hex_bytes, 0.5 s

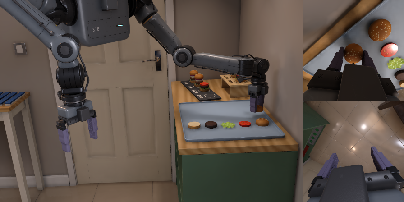R -244 414 865, 0 100 0, -64 0 -77, 94. L 478 548 1407, 0 100 0, -75 0 -66, 51. Base. Camera 1460, -2 33 95, 100 6 0

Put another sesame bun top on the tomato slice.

80080080080080080000066F7717D58008017F27D3800800800
